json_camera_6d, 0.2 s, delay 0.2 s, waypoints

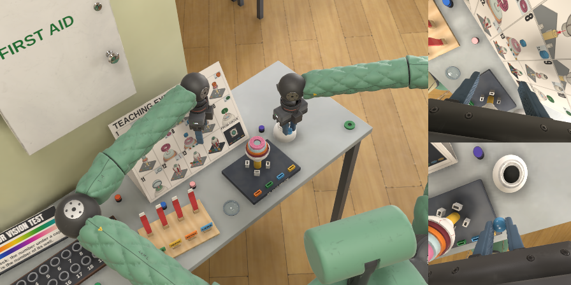R 261 -46 1659, 8 61 79, 84 -46 28, 22. L -40 -38 1593, 8 62 78, 14 -78 61, 71. Base. Camera 1418, -8 -62 -78
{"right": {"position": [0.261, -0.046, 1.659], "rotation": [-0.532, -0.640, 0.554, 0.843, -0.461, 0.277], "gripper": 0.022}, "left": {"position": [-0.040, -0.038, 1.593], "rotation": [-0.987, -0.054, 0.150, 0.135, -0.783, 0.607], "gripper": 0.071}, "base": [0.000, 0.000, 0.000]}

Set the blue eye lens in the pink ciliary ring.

{"right": {"position": [0.190, -0.045, 1.596], "rotation": [-0.529, -0.637, 0.561, 0.845, -0.456, 0.279], "gripper": 0.016}, "left": {"position": [-0.040, -0.038, 1.593], "rotation": [-0.987, -0.063, 0.151, 0.142, -0.783, 0.606], "gripper": 0.071}, "base": [0.000, -0.001, 0.000]}
